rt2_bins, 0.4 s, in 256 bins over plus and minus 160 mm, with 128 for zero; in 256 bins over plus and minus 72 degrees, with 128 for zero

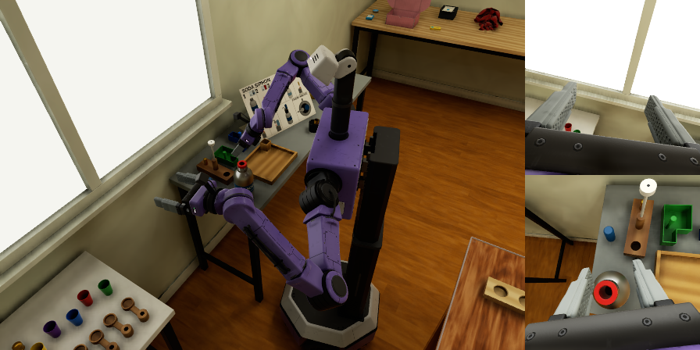R 467 -79 260, 58 2 -82, 1 -100 -2, 55. L 445 456 542, 99 -12 -7, -12 -99 -2, 94. Base. Camera -34 1070 1253, 24 -69 -68, -96 -29 -5

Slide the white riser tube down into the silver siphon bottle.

0 188 96 136 127 127 125 107 128 128 128 128 128 128 0 128 128 128
